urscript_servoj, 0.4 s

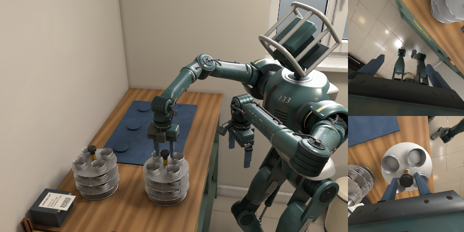R joints 112 -1 -122 52 -53 82 165, 568 -18 205, -1 -2 -100, -85 52 0, 46. L joints 109 42 -89 126 110 -93 84, 329 126 235, 0 0 -100, 0 -100 0, 110. Torso joints 415. Base. Camera 839 1053 1021, -24 -83 -51, -95 30 -4
servoj([1.9577, -0.0171, -2.1274, 0.8996, -0.9221, 1.4317, 2.8719]) # right
rq_move(148) # right
servoj([1.9058, 0.7358, -1.5515, 2.1915, 1.9160, -1.6226, 1.4678]) # left
rq_move(0) # left
set_torso([0.415])
set_base([0.000, 0.000, 0.0000])

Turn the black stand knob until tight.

servoj([1.9166, 0.0042, -2.0275, 0.8992, -1.0268, 1.4726, 2.0933]) # right
set_base([0.000, 0.000, 0.0003])
